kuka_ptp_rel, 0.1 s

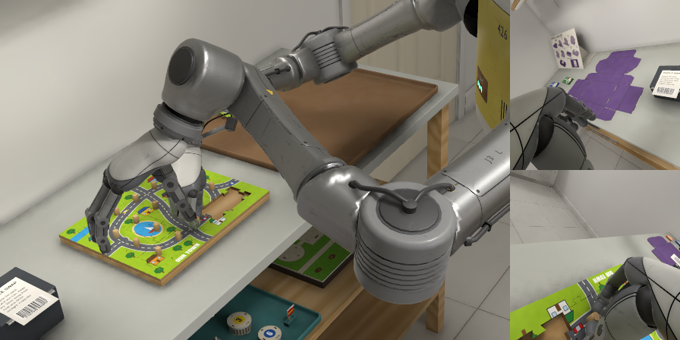R joints 39 42 -37 95 78 -67 -36, 648 -184 827, 1 2 -100, 25 97 2, 1, tips 18 39 122, 19 65 124, 7 48 74, -11 44 66. L joints 69 56 -52 113 54 -96 78, 694 223 1111, -1 0 -100, -97 -26 1, 104, tips 9 10 133, 25 -112 135, 6 -113 135, -11 -113 131. Torso joints 732. Base. Camera 570 1200 1764, -3 -85 -52, -99 9 -10

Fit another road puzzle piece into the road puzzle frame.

R: GRIP(2.9)
R: SET_thumb({thumb_x -0.1, thumb_y -0.9, thumb_z -0.3})
R: SET_index({index_x -0.1, index_y 1.4, index_z 0.2})
